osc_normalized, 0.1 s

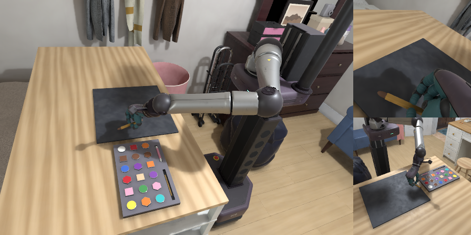R 662 15 942, 25 -2 -97, 28 -96 9, 0, tips 17 35 106, 19 54 109, 7 45 65, -10 42 58, -22 41 53. Base. Camera 788 699 1591, -34 -69 -64, -93 33 14

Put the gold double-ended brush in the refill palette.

[-0.027, 0.105, 0.009, -0.024, -0.015, 0.101, 1.00, 0.000, 0.000, 0.000, 0.000, 0.000, 0.000, 0.000, 0.000, 0.000, 0.000, 0.000, 0.000, 0.000, 0.000, 0.000, 0.000, 0.000, 0.000]
